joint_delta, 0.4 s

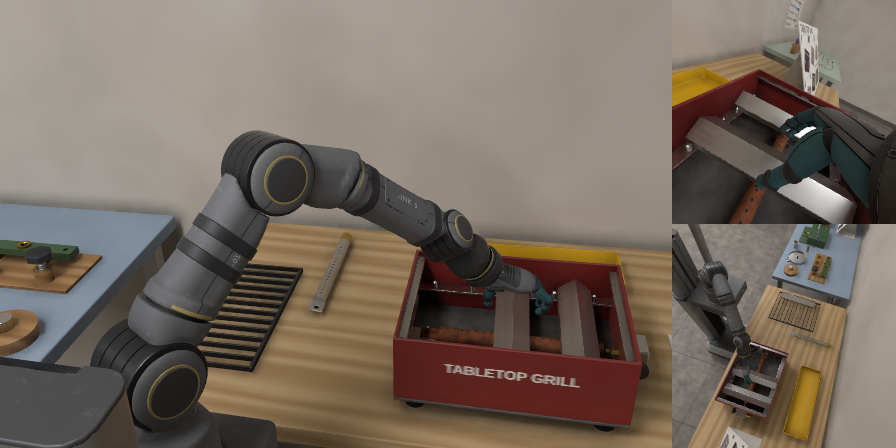R joints 33 38 -12 91 -37 12 93, 487 -404 957, 42 0 -91, 1 -100 0, 67, tips 13 0 105, 20 79 105, 5 79 105. Torso joints 584. Base. Camera -502 -377 1621, 85 23 -47, 23 -97 -4

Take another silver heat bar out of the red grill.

R486510482503497486514501t500500500i500500500m500500500 B500500500
